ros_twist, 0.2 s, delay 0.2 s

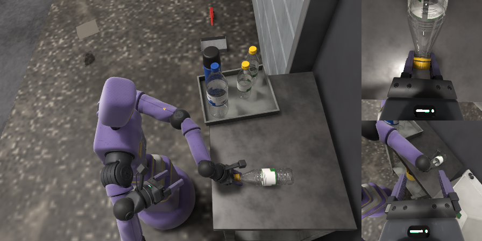R 271 -198 257, 69 61 -39, 72 -54 43, 68. L 491 -135 22, 65 0 -76, 0 -100 0, 30. Camera 444 -456 1085, -16 49 -86, 99 2 -17

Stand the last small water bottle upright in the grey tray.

right_twist: {linear: {x: 0.000, y: 0.000, z: 0.000}, angular: {x: 0.00, y: 0.00, z: 0.00}}
right_gripper: {position: 0.068}
left_twist: {linear: {x: 0.001, y: 0.010, z: 0.049}, angular: {x: 0.14, y: -0.02, z: -0.11}}
left_gripper: {position: 0.001}
